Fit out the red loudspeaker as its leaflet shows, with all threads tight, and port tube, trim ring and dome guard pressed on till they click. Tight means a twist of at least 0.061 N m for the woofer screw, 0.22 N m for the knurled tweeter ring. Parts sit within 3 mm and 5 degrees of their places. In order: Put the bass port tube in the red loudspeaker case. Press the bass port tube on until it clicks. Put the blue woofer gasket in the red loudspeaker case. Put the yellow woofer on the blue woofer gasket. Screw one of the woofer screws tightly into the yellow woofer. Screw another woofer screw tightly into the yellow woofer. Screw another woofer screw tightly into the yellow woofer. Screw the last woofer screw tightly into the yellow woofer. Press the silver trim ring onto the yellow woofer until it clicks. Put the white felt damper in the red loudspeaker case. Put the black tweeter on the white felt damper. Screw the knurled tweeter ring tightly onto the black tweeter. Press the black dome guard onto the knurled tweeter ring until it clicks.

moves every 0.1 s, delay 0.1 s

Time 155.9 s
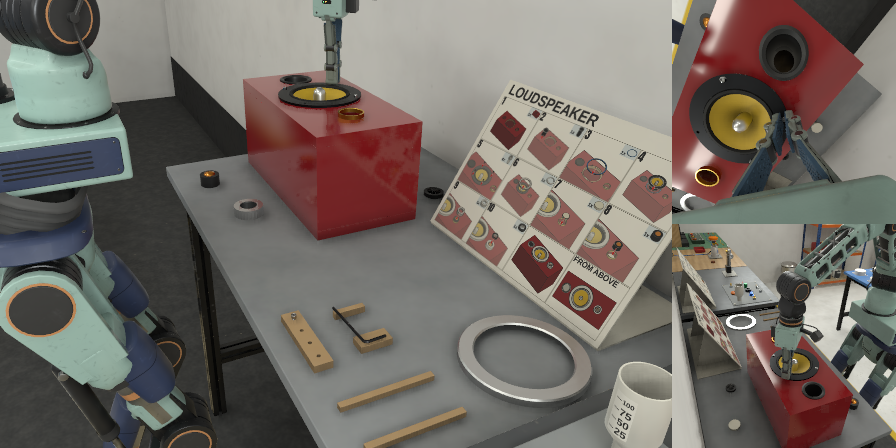C528 R499581575499600499537501593007e437472527

R500499499500558499500
R500499499499557499500
R500499499499558500500
R500499499500555500500
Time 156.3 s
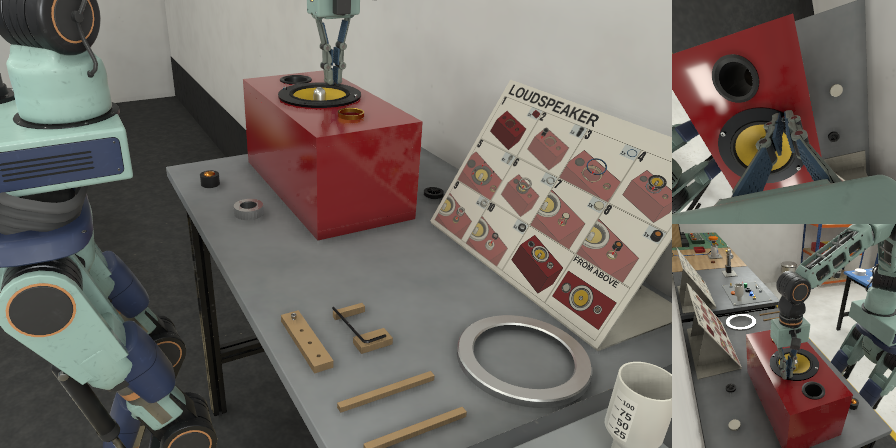C528 R499582575499600500595501531007e433474532

R500499499500534499500
hold
hold
hold
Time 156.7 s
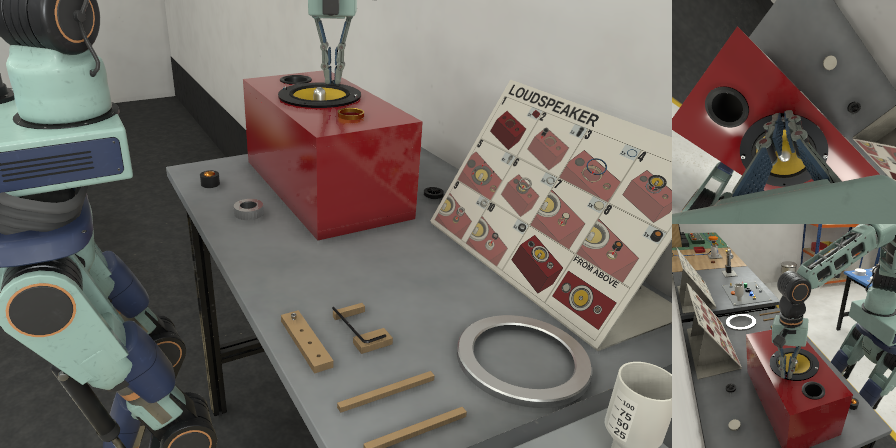C528 R499581575499600500600501490007e430475535

R500500499500500500514
R500500499500500500509
hold
hold
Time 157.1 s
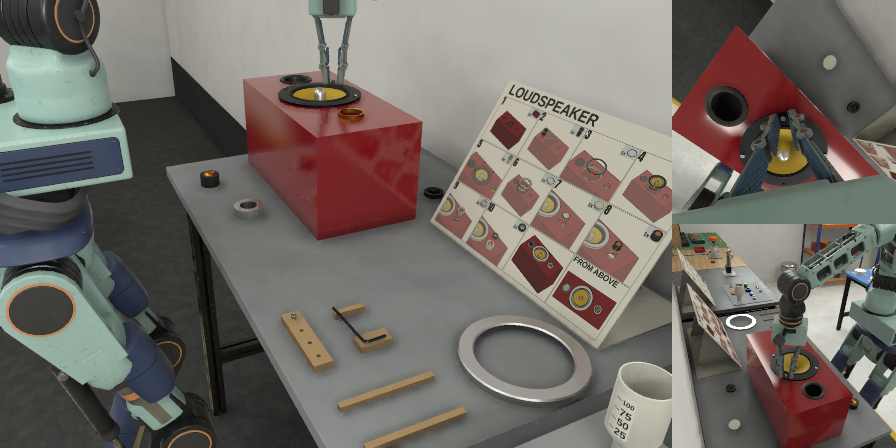C528 R499581574499600500600501490016e430475535

R500500501499487500500
R500500501499464500500
R500500500500448501500
R500500500500443501500
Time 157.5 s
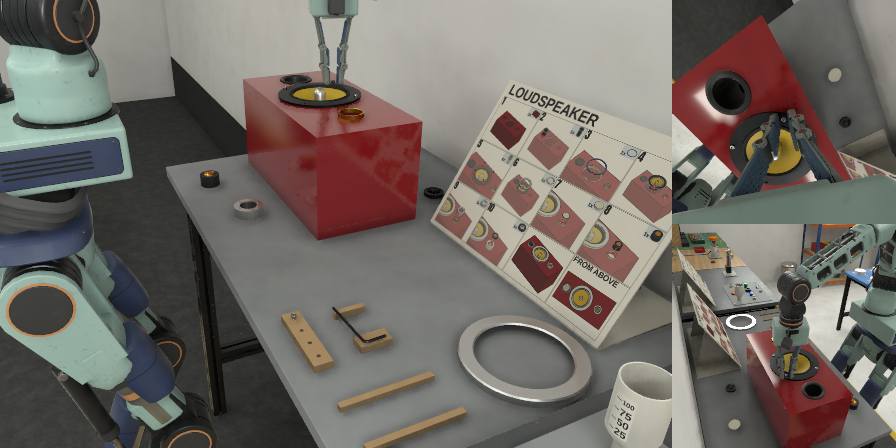C528 R499582575499600499597501525016e431475534

R500499500500441500500
R500499500501442500500
R500500500500442501500
R500500500500442501500
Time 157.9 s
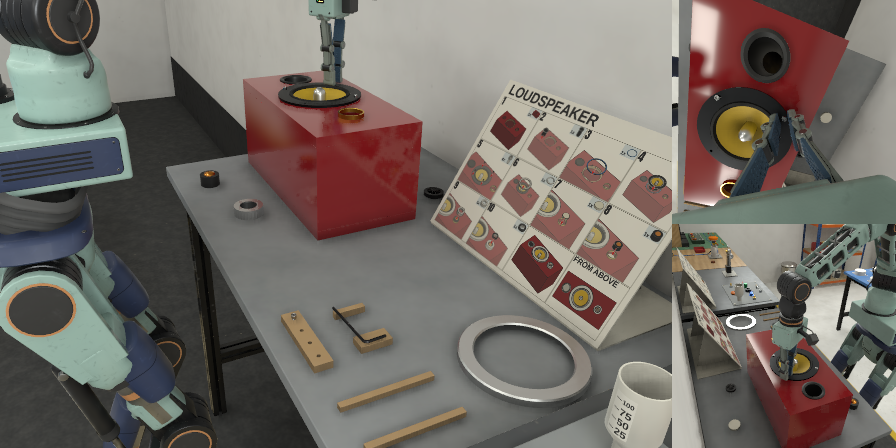C528 R499581574499600500543501590016e436472528

R500500501500441500500
R500500500500442500500e508498491
R500500500500441501500
R500500500500442501500
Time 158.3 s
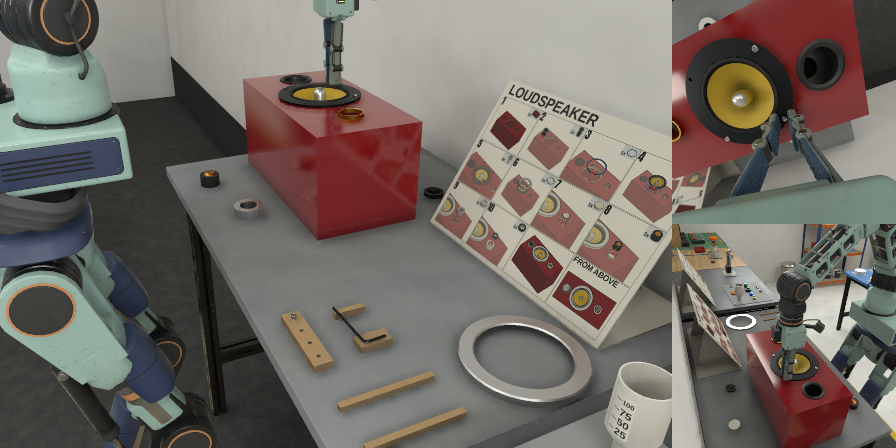C528 R499581575499600499458500591016e440471524

R500500500500443500500
R499500500500442500500
R500500500500441500500
R500500500500442501500
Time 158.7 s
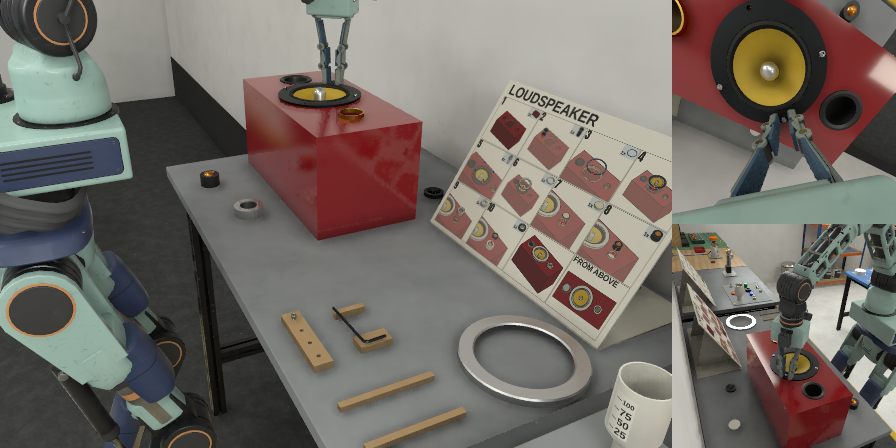C528 R499581575500600499404500527016e445471519

R500500500500442501500
R500500500500441500500
R500500500500441500500
R500500500500442500500
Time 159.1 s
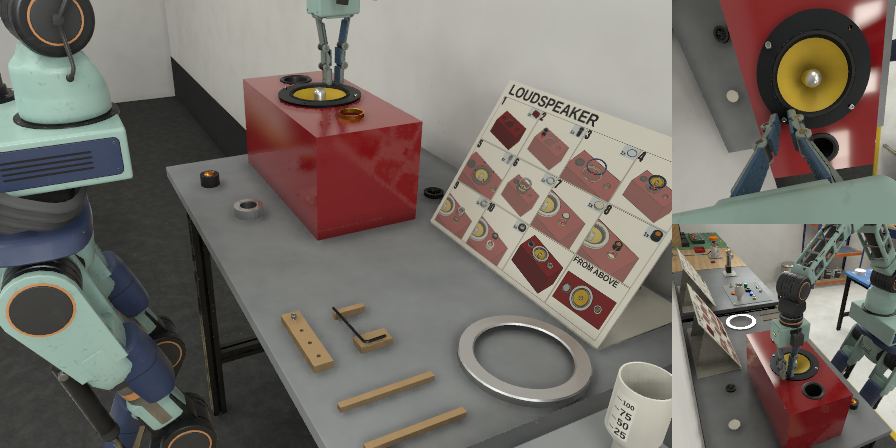C528 R499581575500600500418499443016e450472514

R500500500500442501500
R500500500500442501500
R500500500500441500500
R500500500500442500500
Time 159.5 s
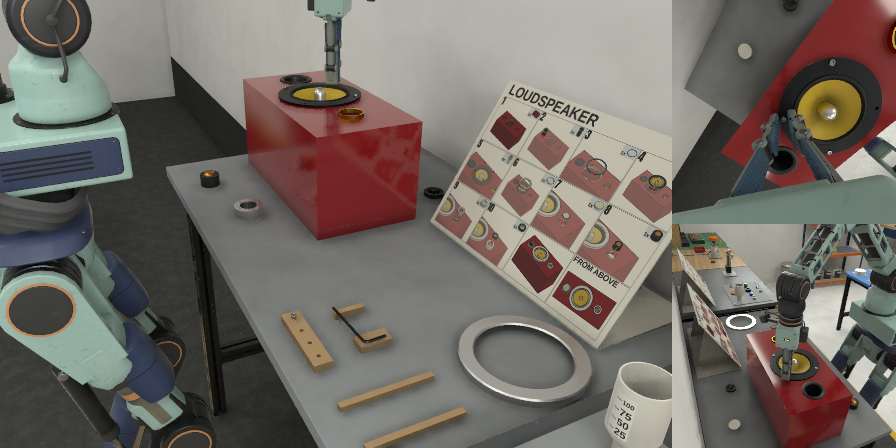C528 R499581575499600499491499400016e455473509

R500501500500455500484
R500500500500478500500
R499500500
hold
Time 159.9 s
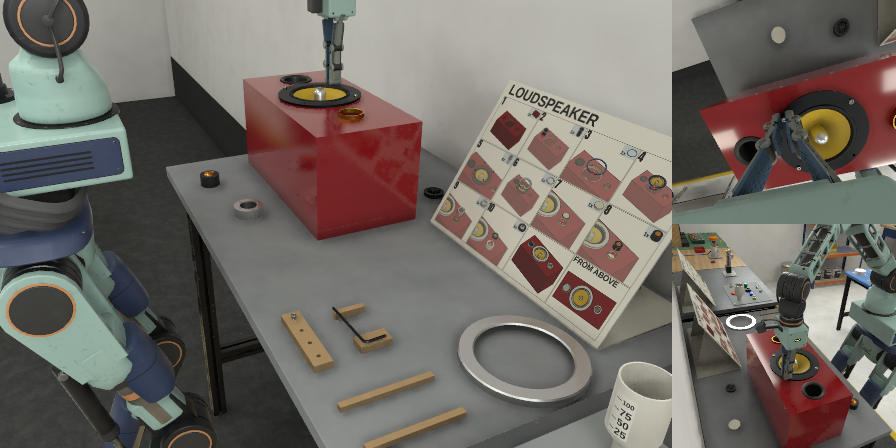C528 R499581575500600499542500409007e459475506

hold
hold
R500500500500513500500
R500500500500536500500
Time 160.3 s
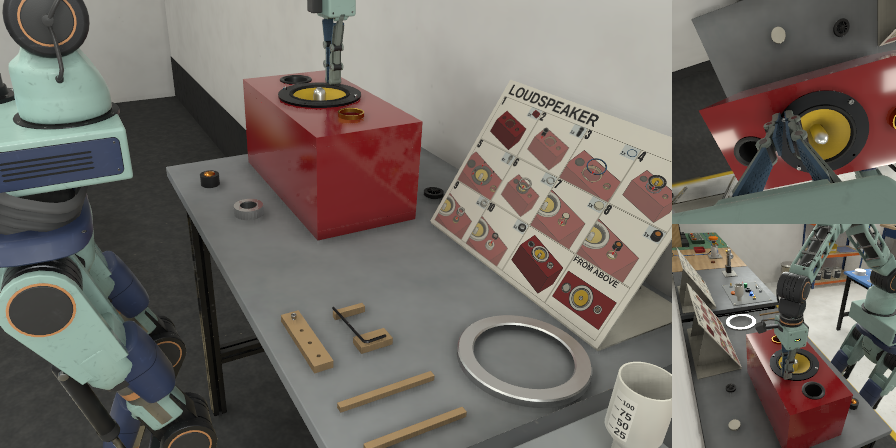C528 R499581575500600500540500408007e459475506

R500500500500553500500e487494512
R500500500500558500500
R500500500500558500500
R500500500500558500500
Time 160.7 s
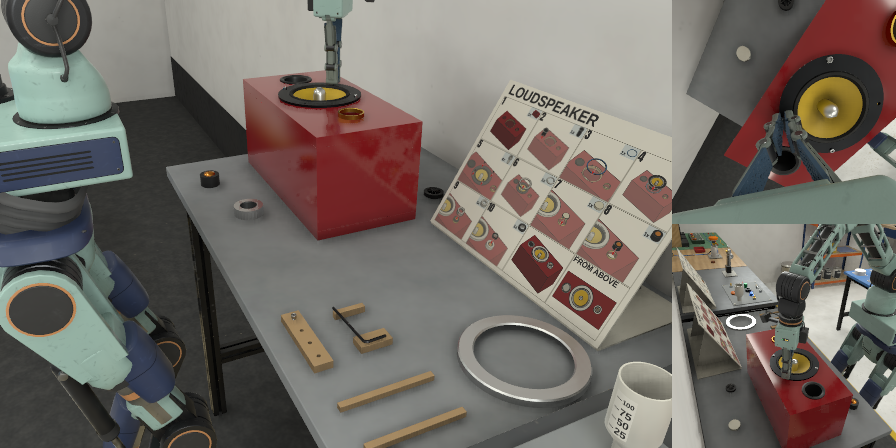C528 R499581575499600500465500407007e454473510

R500500500499557500500
R500500500499557500500
R500500500500558499500
R500500500500559499500
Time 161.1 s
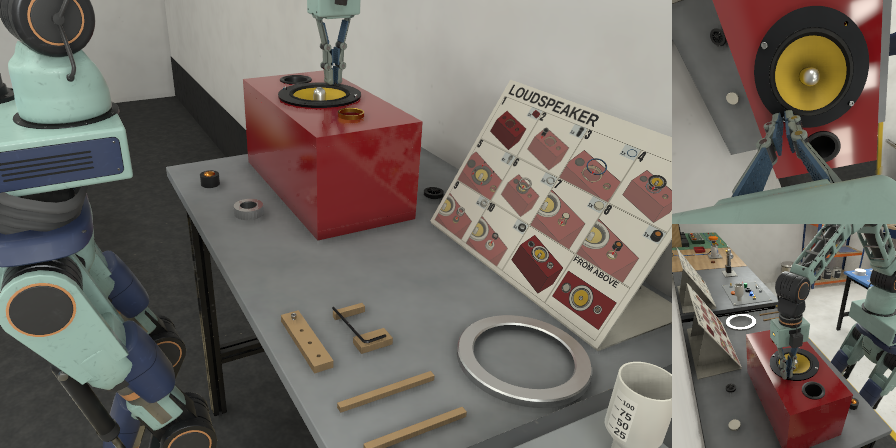C528 R499581575499600500406499466007e450472514

R500500500500559500500
R500500500500558500500
R500500500499558500500
R500500500499559500500
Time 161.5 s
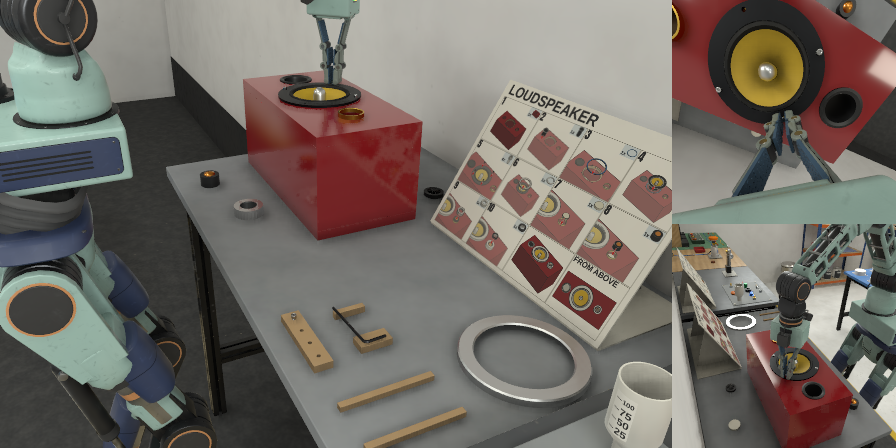C528 R499581575499600500414499551006e445471519

R500500500500558500500
R500500499500558499500
R500500499500558499500
R500500499499558499500
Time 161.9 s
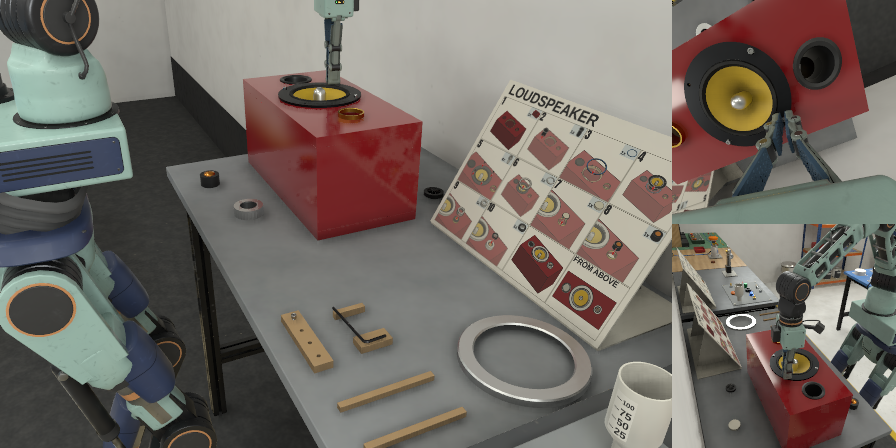C528 R499581575499600500484500599006e440471524

R500500499499558500500
R500500499500558500500
R500500499500558499500e487505514
R500500499499558499500
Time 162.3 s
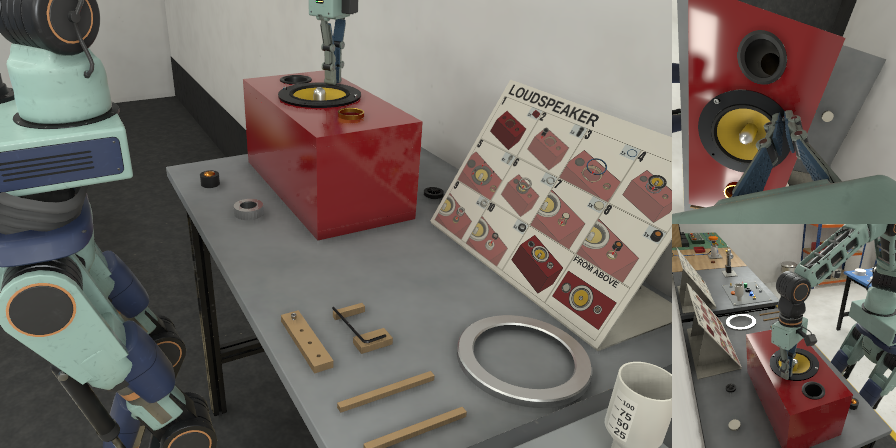C528 R499581575499600500565501576006e436473528

R500500499499559500500
R500500499500558500500
R500500499500545499500
R500500499499523499500
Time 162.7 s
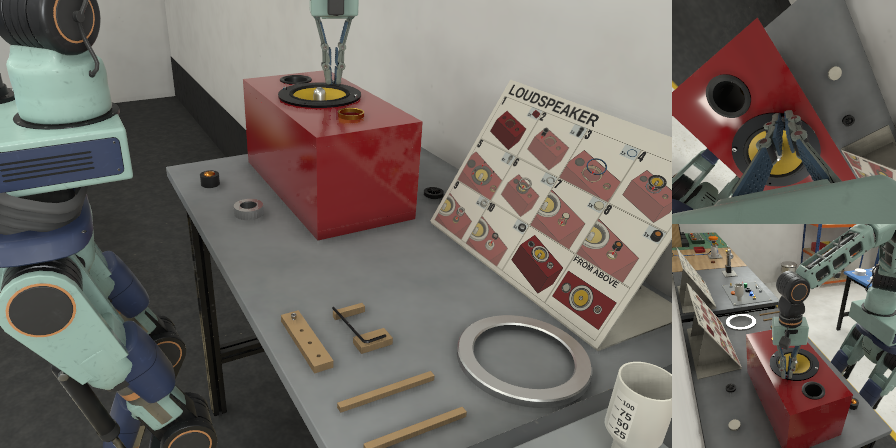C528 R499582575498600500600502501006e431475534

hold
hold
R500500499500499500514
R500500499500499500509
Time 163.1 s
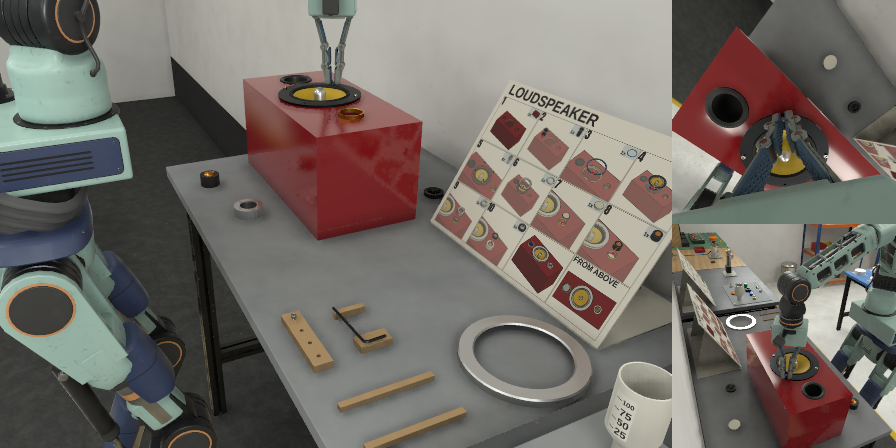C528 R499582575499600500599501490006e430476535

hold
hold
R500500501500496500500
R500500500500476500500
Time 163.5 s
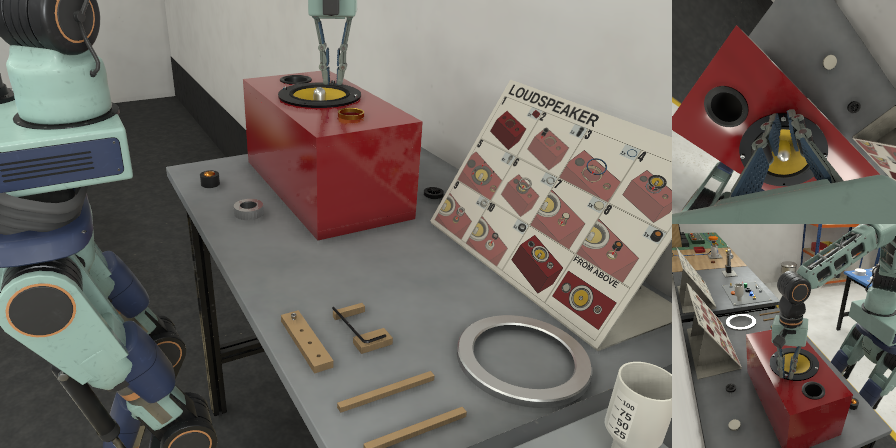C528 R499582574499600500600501491016e430476535

R500500500500454501500
R500500500500444501500
R501499500500442500500
R500499500500442500500
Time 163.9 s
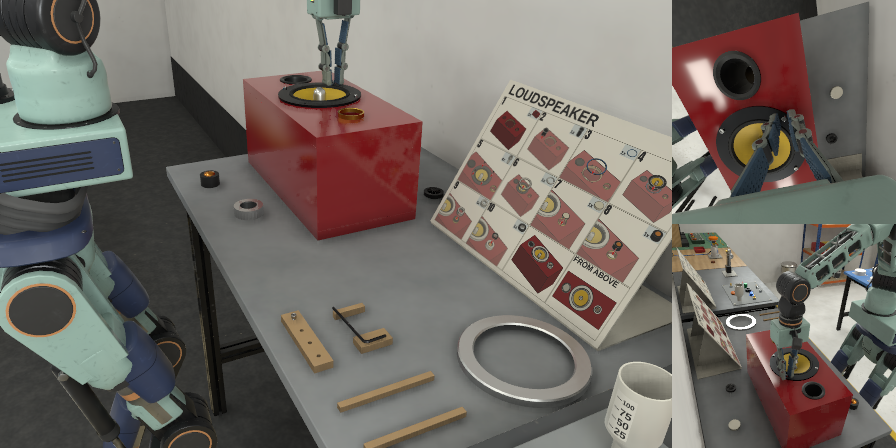C528 R499582575499600499583501555015e433474532

R500500500500442500500
R500500500500443501500
R500500500500442501500
R500500500500441500500
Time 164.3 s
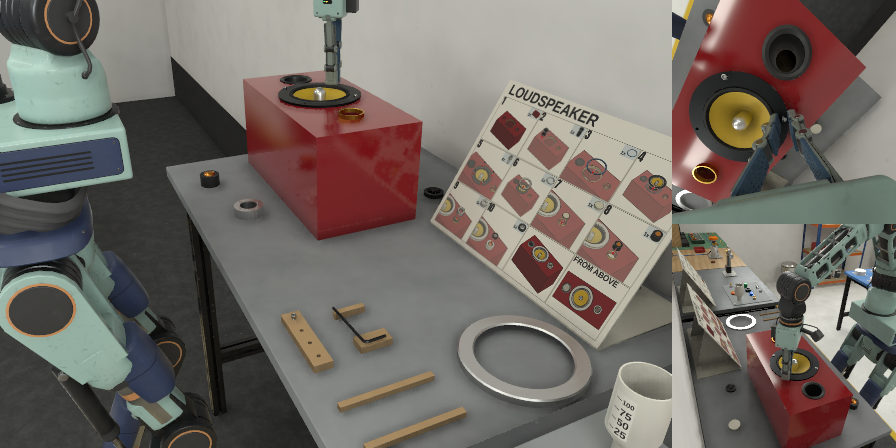C528 R499581575499600499512501599015e438472526

R500500500500441500500
R500500500500442501500e509499491
R500500500500443501500
R500500500500443500500
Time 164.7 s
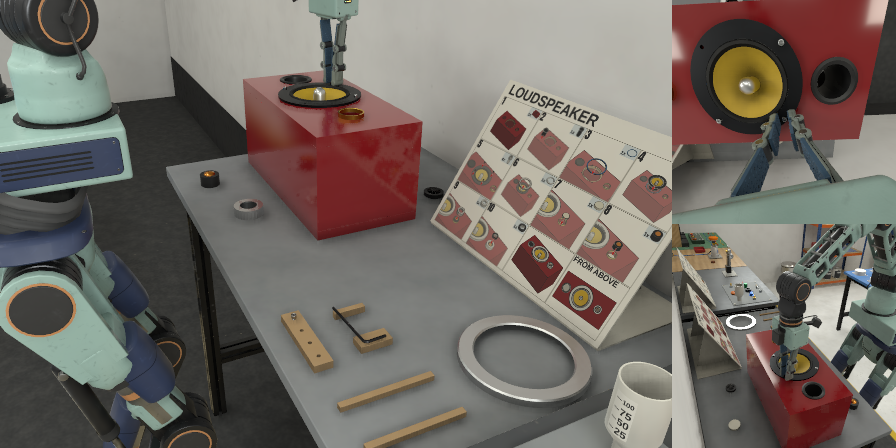C528 R499581575499600499431500572015e442471522

R500500500500442500500
R500500500500441501500
R500500500500442501500
R500500500500442500500
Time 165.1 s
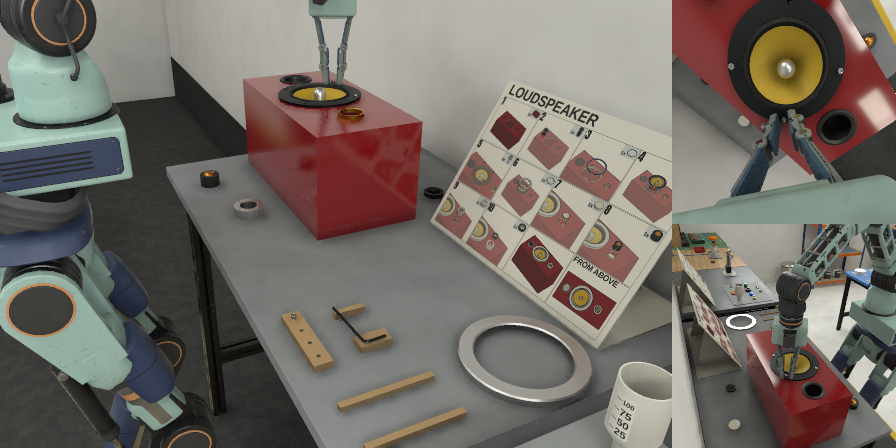C528 R499581575499600499400499494015e447471517

R500500500500441500500
R500500500500442500500
R500500500500442501500
R500501500500442501500
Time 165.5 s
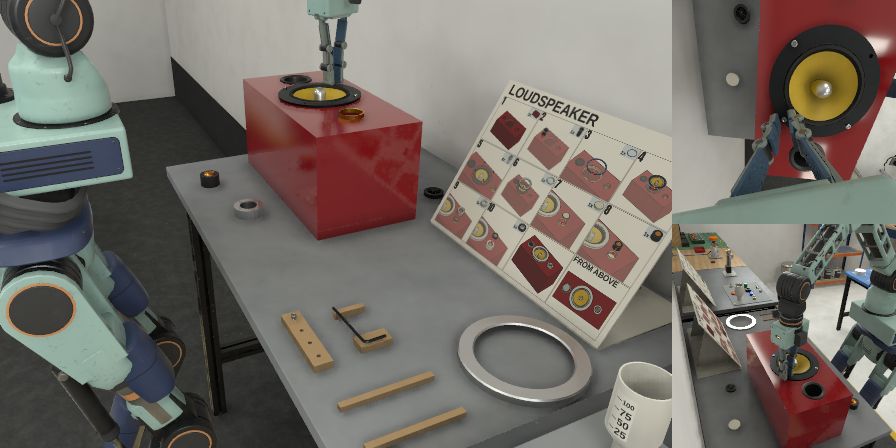C528 R499581575499600499441499419015e452472512

R500501500500442500500
R500500500500442500500
R499500500500445500484
R500500500500466500500
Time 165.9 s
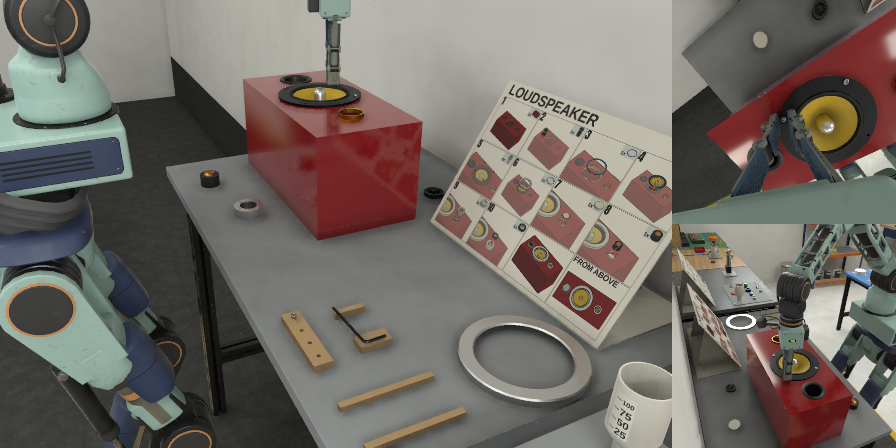C528 R499581575499600499523499403015e457474508

hold
hold
R500500500500504501500
R500500500500524500500
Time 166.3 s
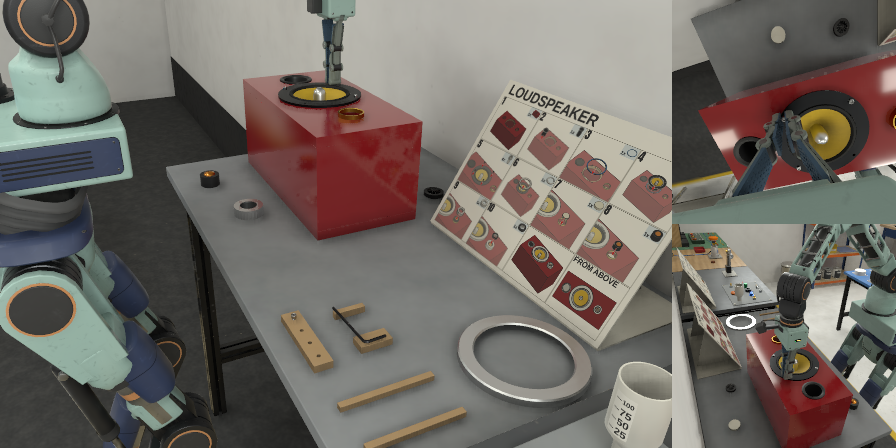C528 R499581575500600499541500409007e459475506

R500500500500546500500
R500500500500557499500
R500500500500557500500
R500500500500558500500
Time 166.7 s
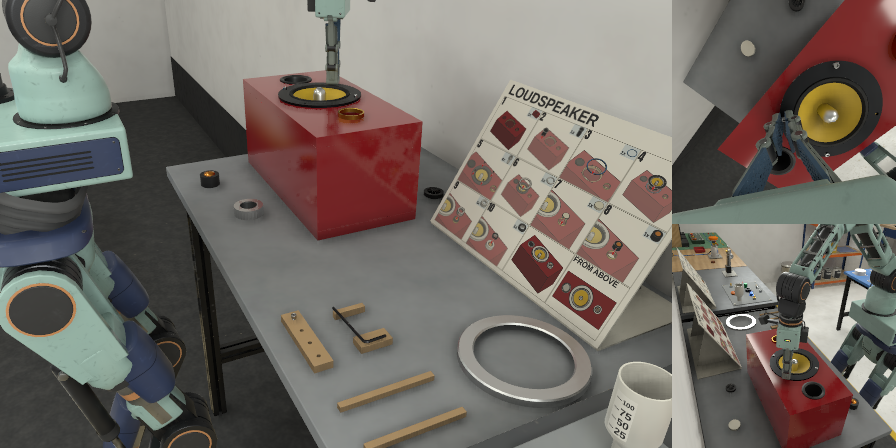C528 R499581575499600500475500403007e456473509

R500500500499558500500
R500500500499558499500
R500500499500557499500
R500500499500558500500e486497513
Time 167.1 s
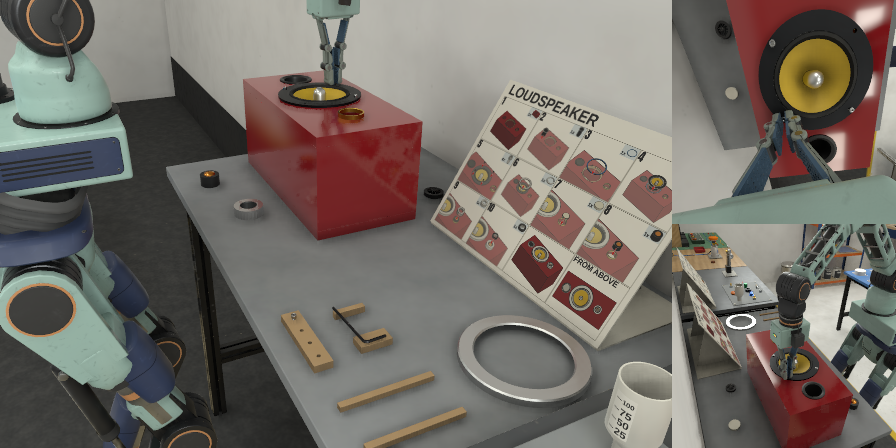C528 R499581575499600500410499456007e451472514

R500500499500559500500
R500500499499559500500
R500500499499557500500
R500500499499558500500
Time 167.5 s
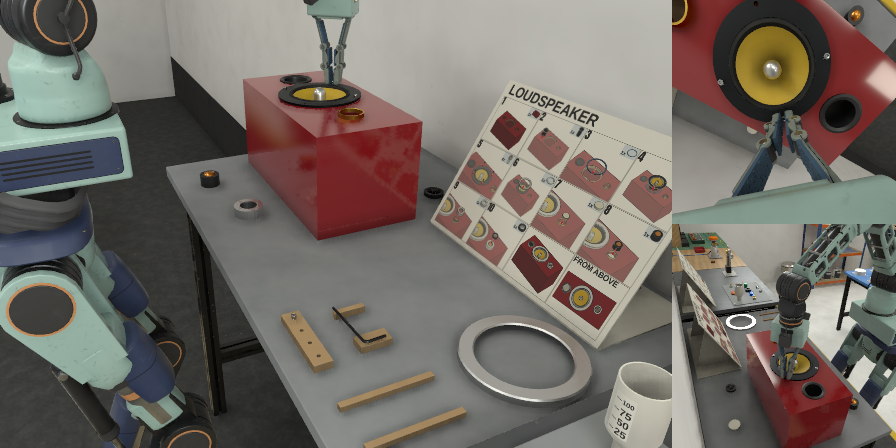C528 R499581575499600500409499541006e445471519

R500500499499558500500
R500500499500559499500
R500500499500559499500
R500500499499558500500
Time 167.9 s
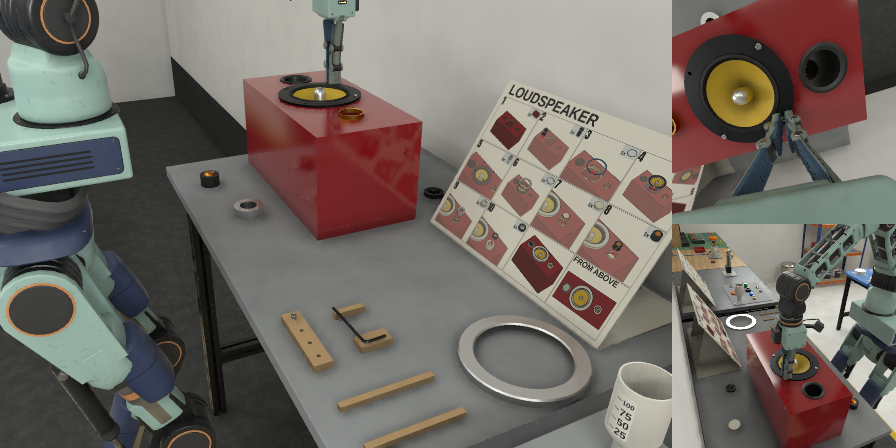C528 R499582575499600500473500596006e441471523

R500500499499558500500
R500500499500559500500
R500500499500557499500
R500500499499558499500
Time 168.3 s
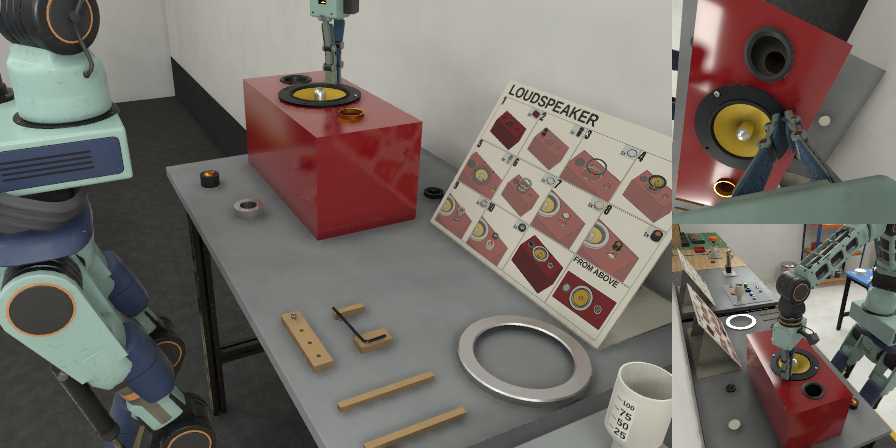C528 R499582575499600500556501583006e436473528

R500500499499558500500
R500500499500558500500
R500500499500554499500
R500500500499534499500
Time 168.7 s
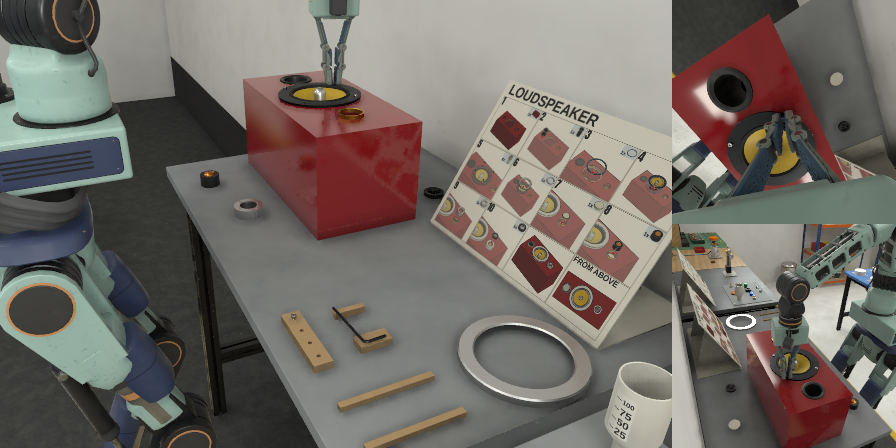C528 R499582575498600500599502511006e432475533

R500500500499512500500
R500500500500502500500
hold
hold
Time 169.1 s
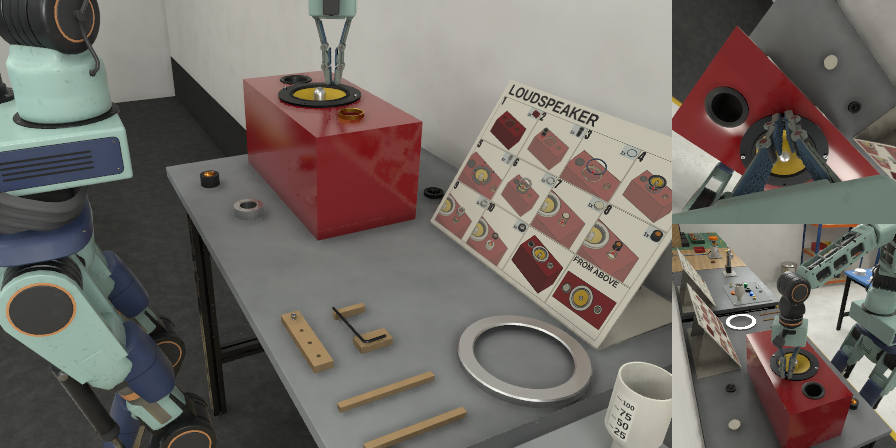C528 R499582575499600500600501490006e430476535

R500500499500500500514
R500500499500500500509
hold
hold
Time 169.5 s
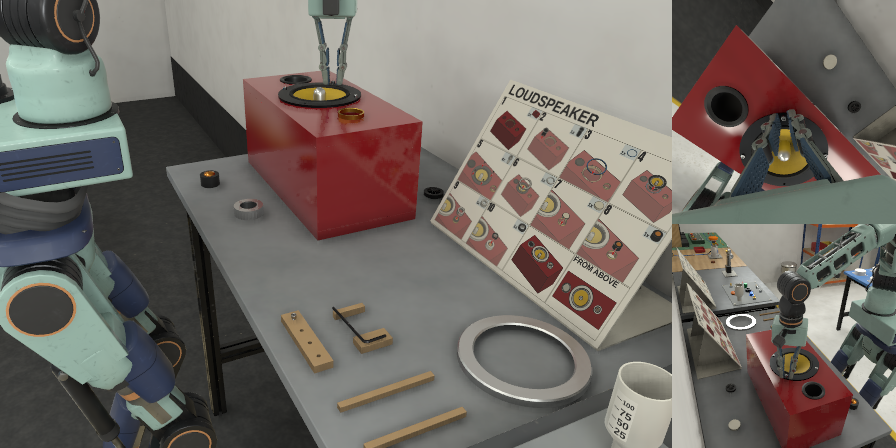C528 R499582574499600500600501490015e430475535

R500500501500496500500
R500500501500476500500
R500499500500454500500
R500499500500444500500
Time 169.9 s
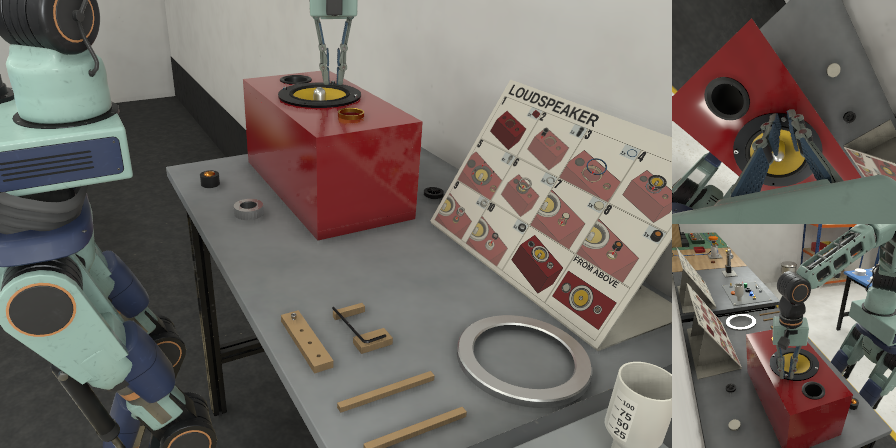C528 R499582575499600500599501515015e431475534

R500499500500442500500e509496490
R500500500500442501500
R500500500500442501500
R501500500500442500500
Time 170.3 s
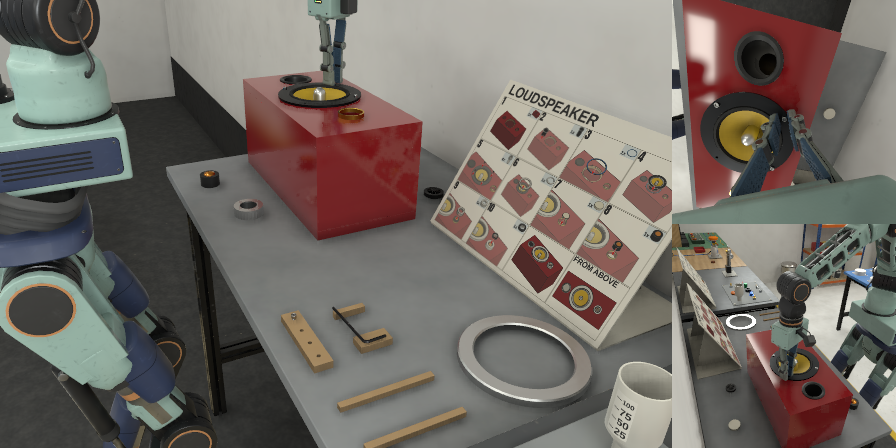C528 R499582575499600499552501585015e435473529

R500500500500442500500
R500500500500443500500
R500500500500443500500
R500500500500442501500
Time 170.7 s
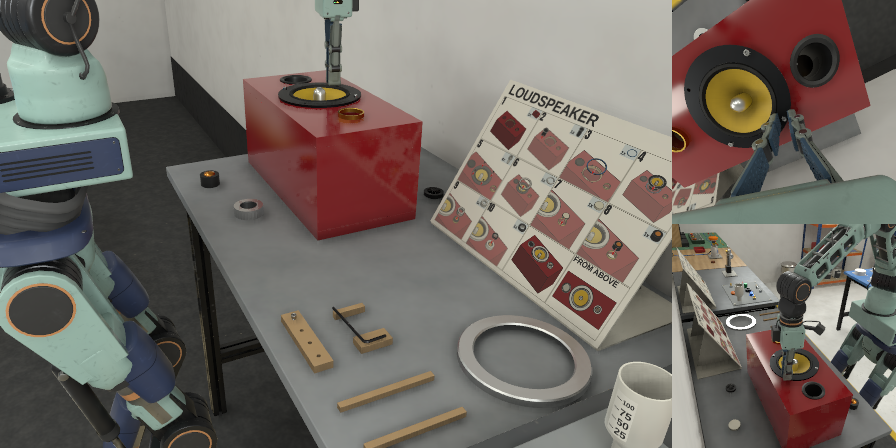C528 R499581575500600500469500595015e440472524

R500500500500441501500
R500500500500441500500
R500500500500442500500
R500500500500443500500
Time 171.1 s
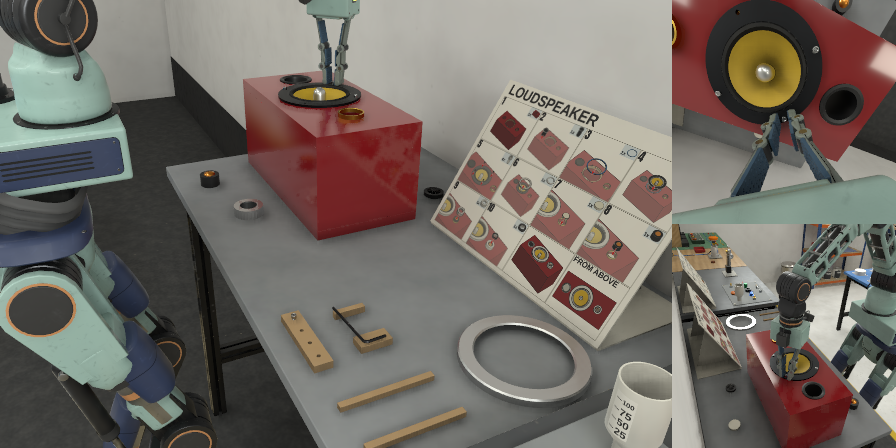C528 R499581575500600500407500537015e445471519

R500500500500442501500
R500500500500441501500
R500500500500442500500
R500500500500443500500e508501492
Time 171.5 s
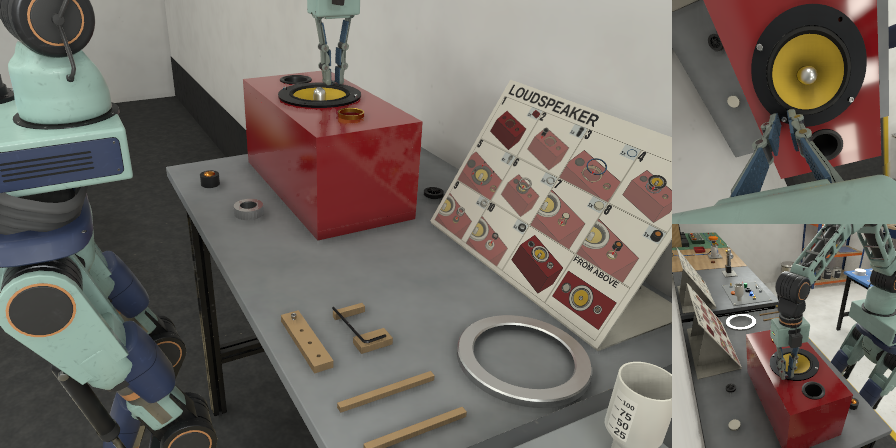C528 R499581575499600500412499452015e450472514

R499500500500442500500
R500501501500441500500
R500501500500441500500
R500500500500441501500
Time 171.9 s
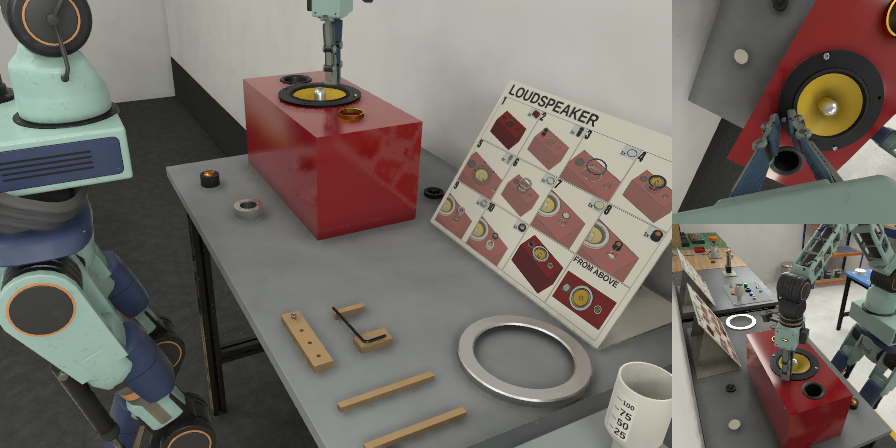C528 R499581575500600500480499402015e454473510

R500500500500446501484
R500500500500466500500
R500500500
hold
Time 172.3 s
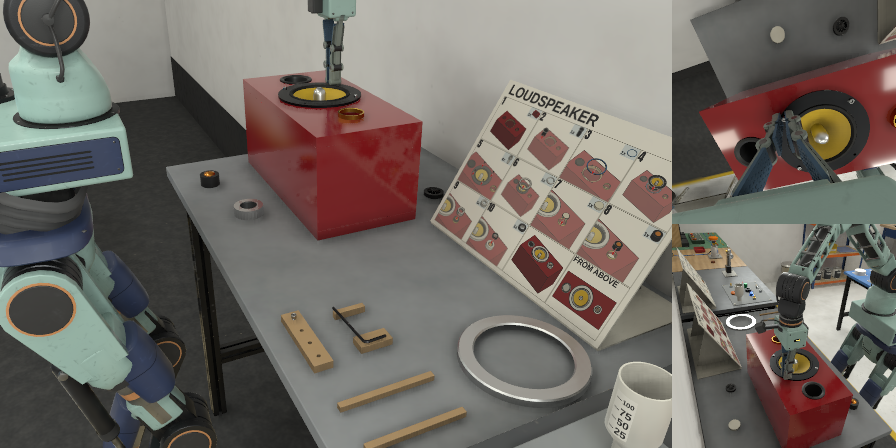C528 R499581575499600499542500409007e458475506

R500500500500504500500
R500500500500524500500
R500500500500546500500
R500500500500556500500
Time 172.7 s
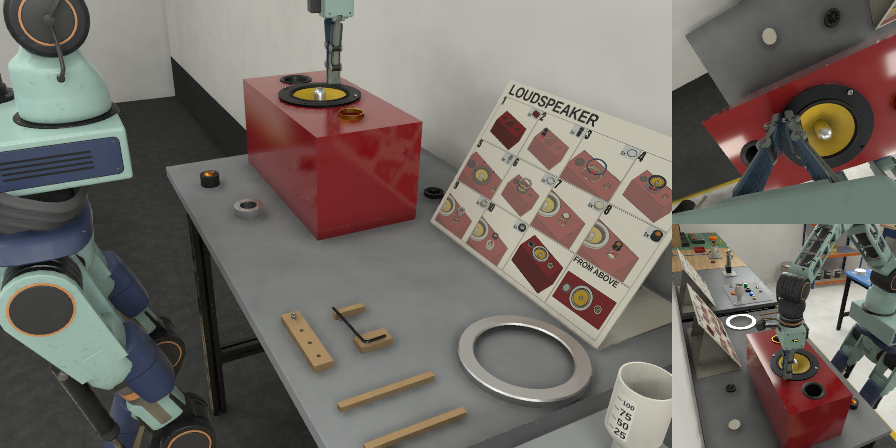C528 R499581575499600500519500402006e458474507

R500500500500559500500
R500500500500559500500
R500500500500558499500
R500500500499558499500
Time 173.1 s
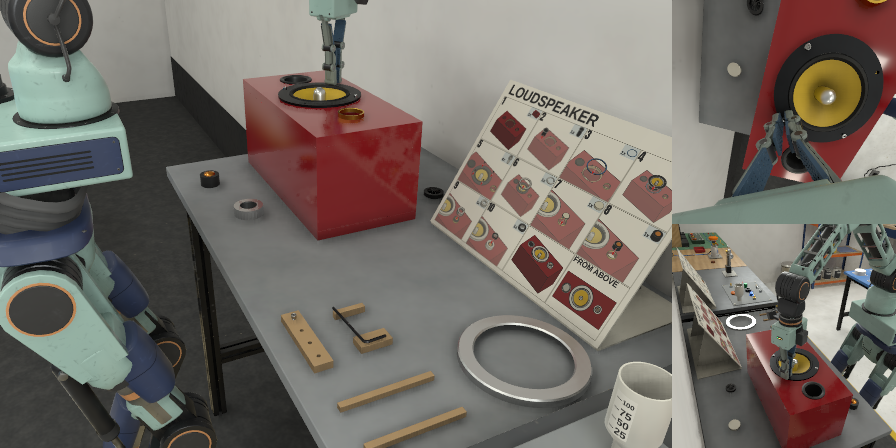C528 R499581575499600500436499423006e453473511

R500500500499557500500
R500500500500558500500
R500500500500558499500
R500500500500559500500
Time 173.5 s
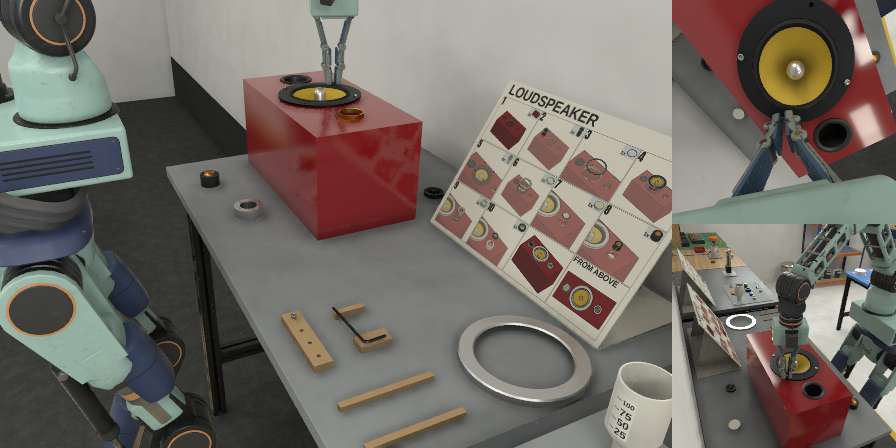C528 R499581575499600500400499499006e448471516

R500500500500558500500
R500500500500558500500
R500500500499558499500
R500500500499558499500
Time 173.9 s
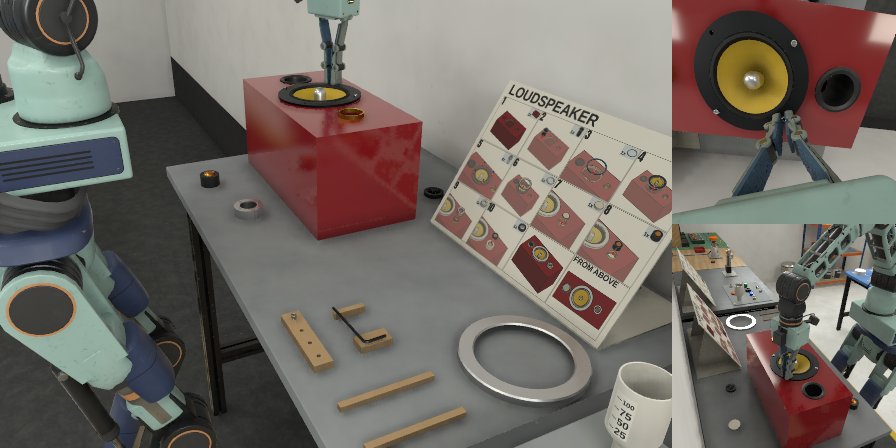C528 R499581575499600500435499576006e443471520

R500500500500558500500e487502513
R501500499501559500500
R501500499500557499500
R500500499499558499500
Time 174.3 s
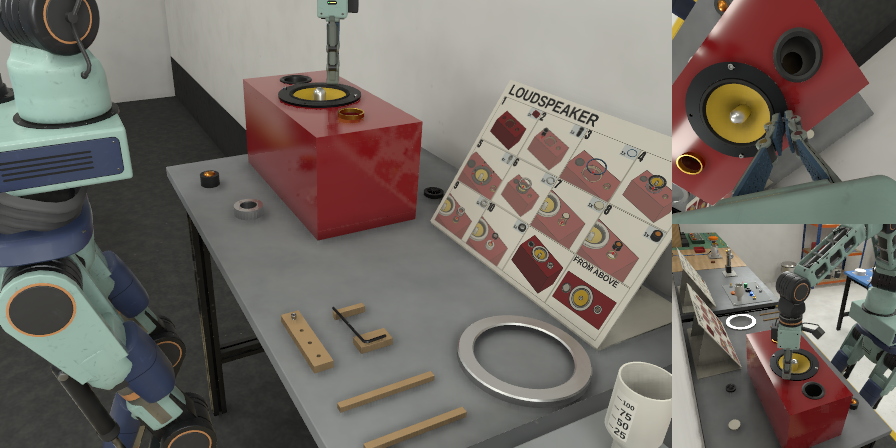C528 R499582575498600500516500599006e438472526

R500500499499558500500
R500500499499558500500
R500501499499559499500
R500501499499558499500
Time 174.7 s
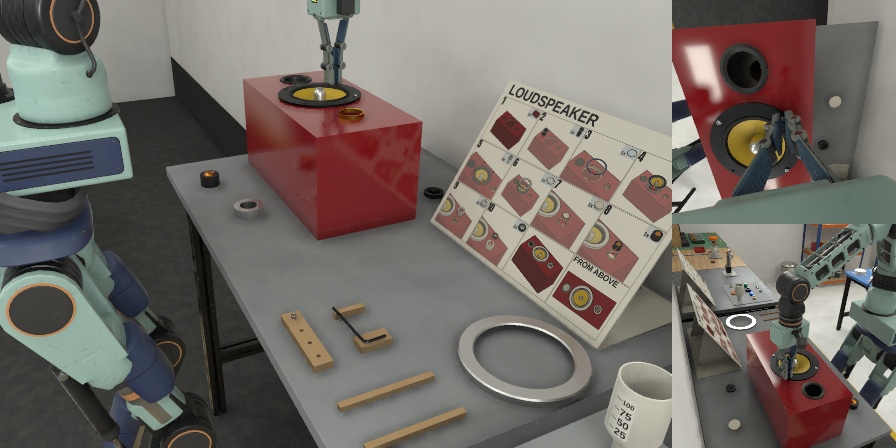C528 R499582575498600500586502551006e434474531

R500501499500554499500
R500501499500534500500
R500501499499512500500
R500501499499502500500
